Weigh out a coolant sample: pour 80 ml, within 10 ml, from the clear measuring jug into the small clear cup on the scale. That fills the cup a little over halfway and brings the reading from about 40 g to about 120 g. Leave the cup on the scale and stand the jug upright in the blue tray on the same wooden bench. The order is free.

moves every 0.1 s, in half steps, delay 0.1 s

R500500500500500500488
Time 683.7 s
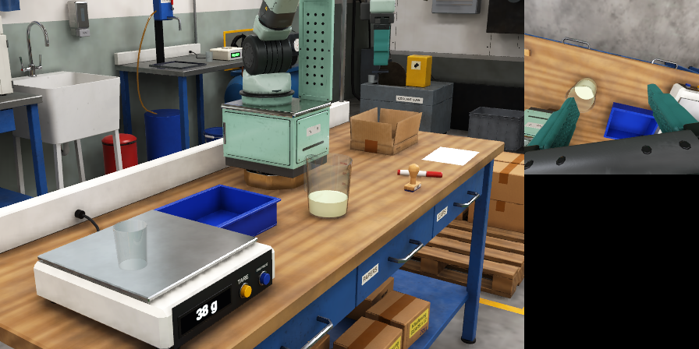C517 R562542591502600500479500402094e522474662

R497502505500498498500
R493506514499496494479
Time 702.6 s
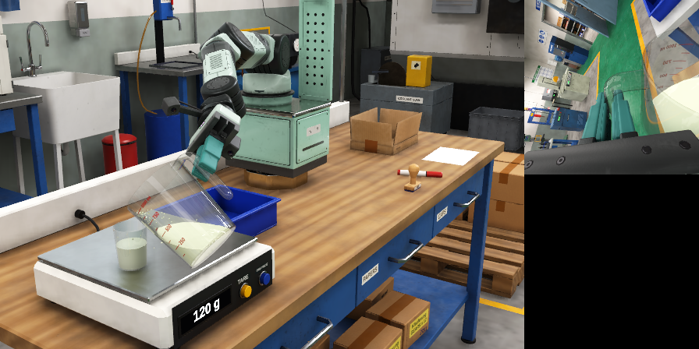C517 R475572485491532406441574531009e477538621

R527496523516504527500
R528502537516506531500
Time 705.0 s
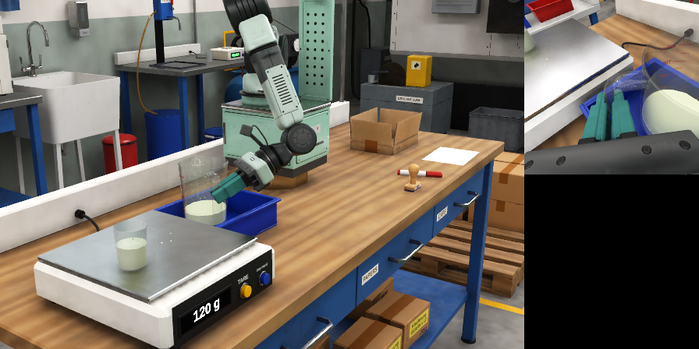C517 R470616579418548468462497592009e489515625

R500524500502500500500
R500516502
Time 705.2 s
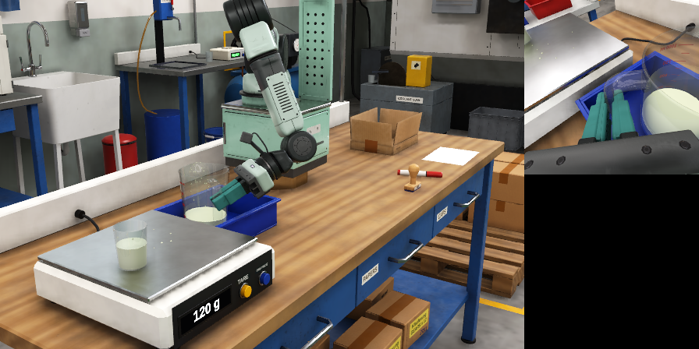C517 R470619579418548468462497592009e490518623

R500510502504500501500
R500506502
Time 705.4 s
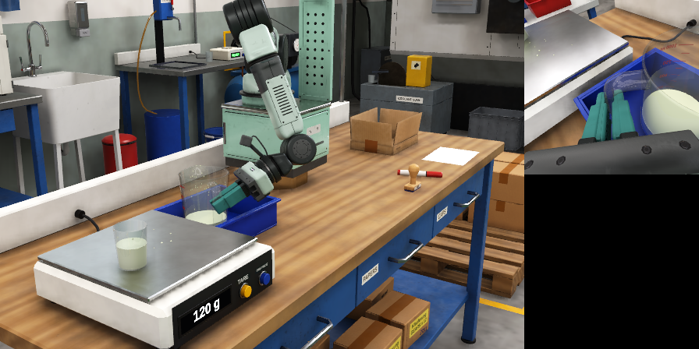C517 R470621579418548468462497592009e490520623

hold
hold
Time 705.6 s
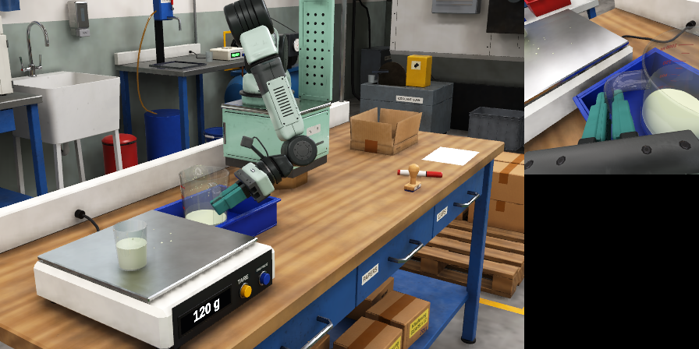C517 R470621579418548468462496592009e490521622

R498504500500500498523
hold
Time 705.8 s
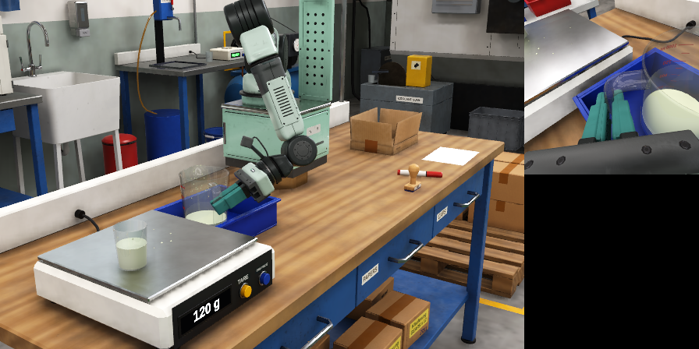C517 R470621579418548468462496592009e490521623

hold
hold
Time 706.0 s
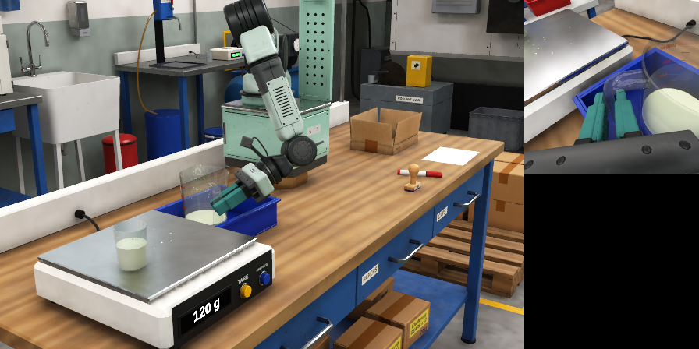C517 R470622579418548468462496592022e490521623

hold
hold
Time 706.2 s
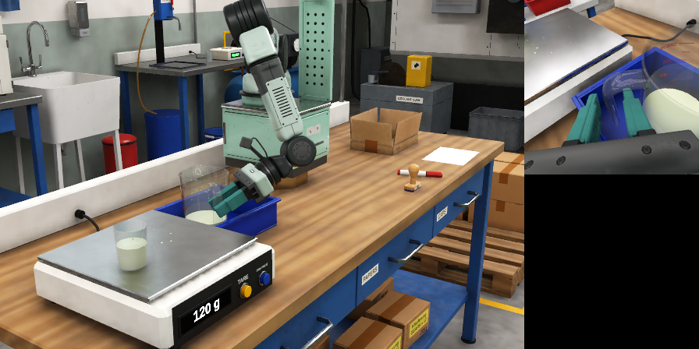C517 R470622579418548468462496592032e490521622

R504496501
R511492504
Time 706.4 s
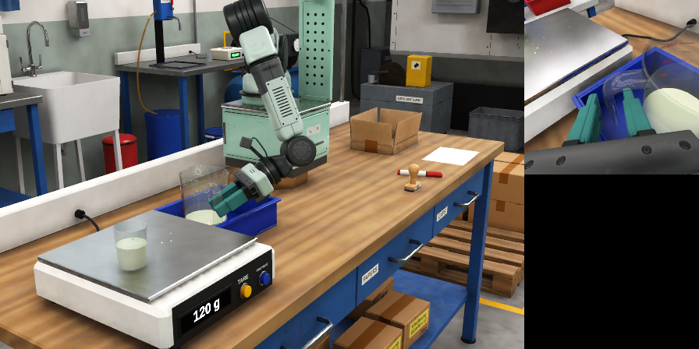C517 R470622579419548468462496592032e490521623

R524486509
R538480515
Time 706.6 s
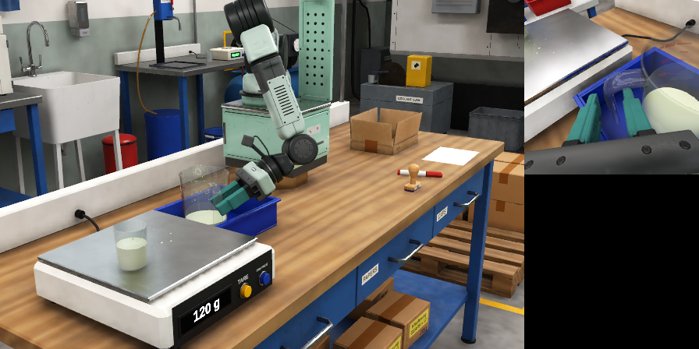C517 R471621579419548468462496592032e490520623

R553466518
R562450522
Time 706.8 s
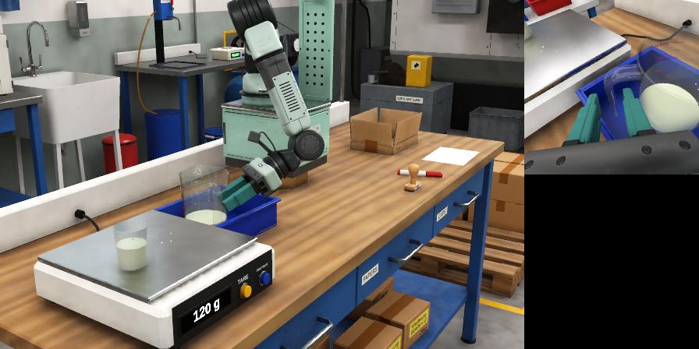C517 R476618581419548468462496592032e492518623

R555444522
R542444516
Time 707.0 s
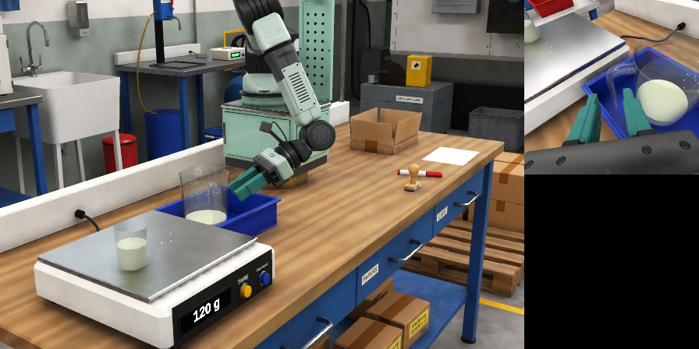C517 R483612584419548468461497592032e496514624

R529454511
R518468507
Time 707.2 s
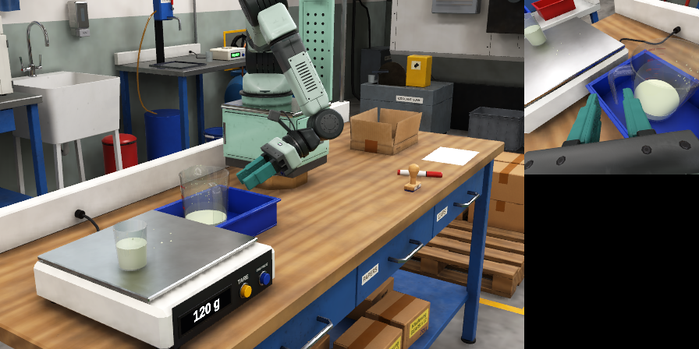C517 R487606585419548468461497592032e498509626

R509484504
hold
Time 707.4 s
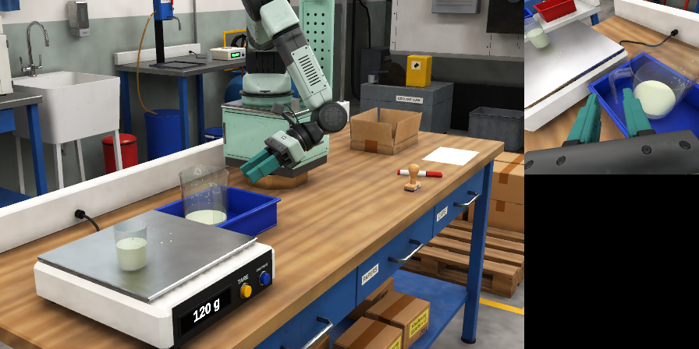C517 R488604586419548468462497592032e499507628

R500498500
hold
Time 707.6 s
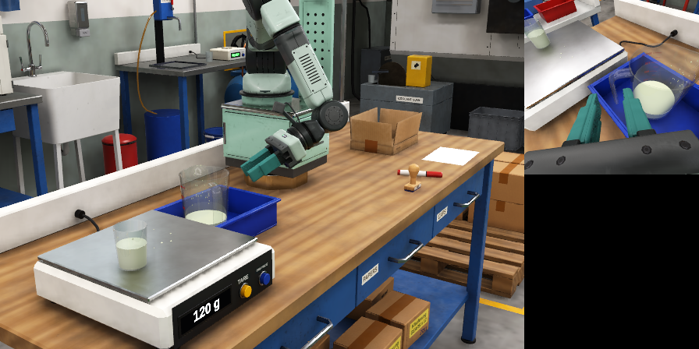C517 R488603586419548468462496592032e499506628

hold
hold
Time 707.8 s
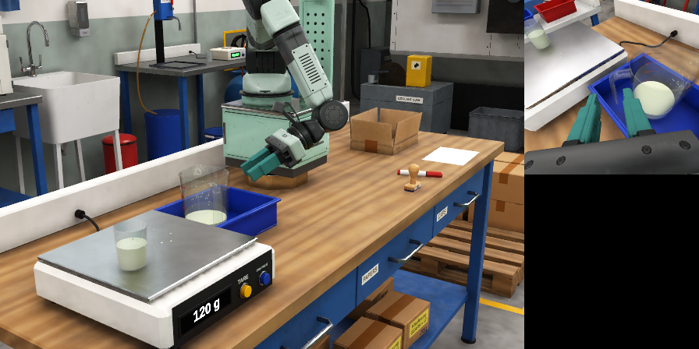C517 R488603586419548468462496592032e499506628

hold
hold
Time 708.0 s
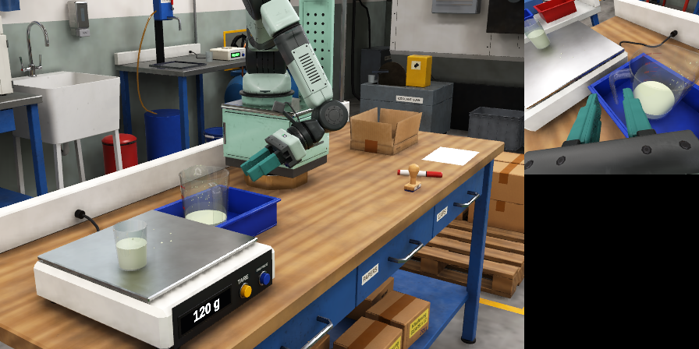C517 R488603586419548468462496592032e499506628

hold
hold
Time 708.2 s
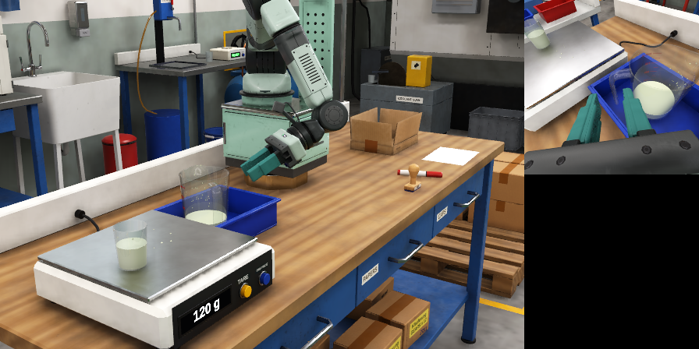C517 R488603586419548468462496592032e499506628

hold
hold
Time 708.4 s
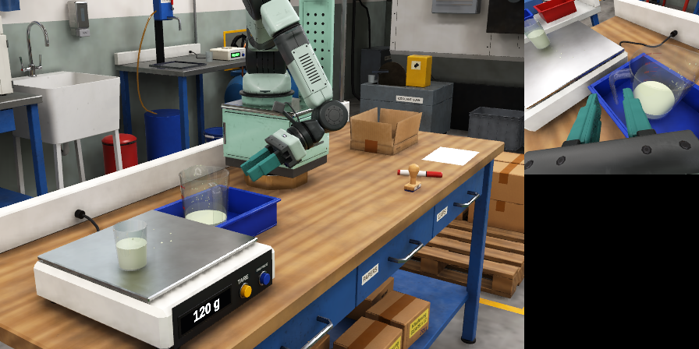C517 R488603586419548468462496592032e499506628

hold
hold
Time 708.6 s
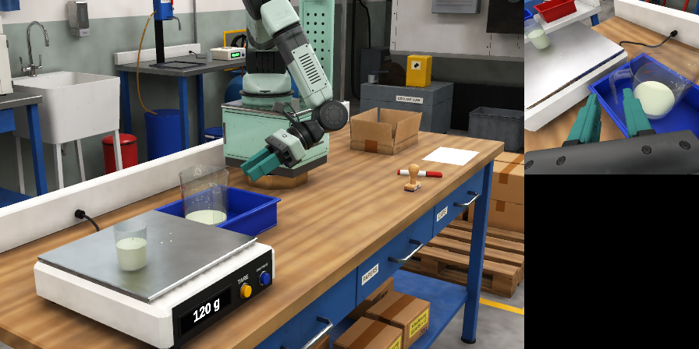C517 R488603586419548468462496592032e499506628

hold
hold
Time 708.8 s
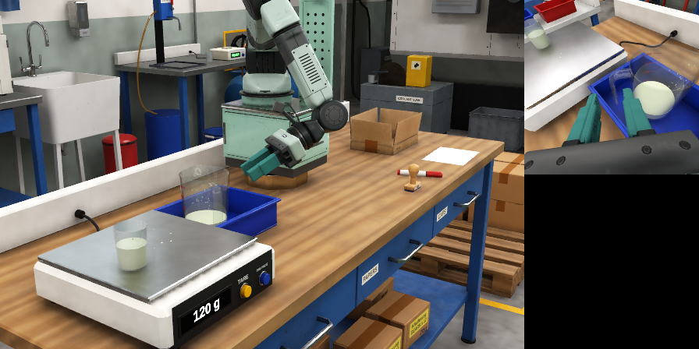C517 R488603586419548468462496592032e499506628

hold
hold
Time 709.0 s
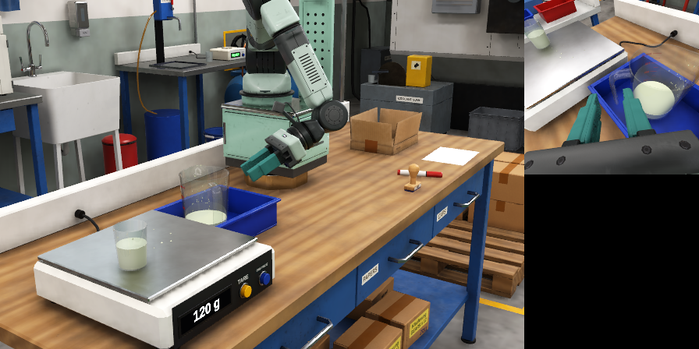C517 R488603586419548468462496592032e499506628

done
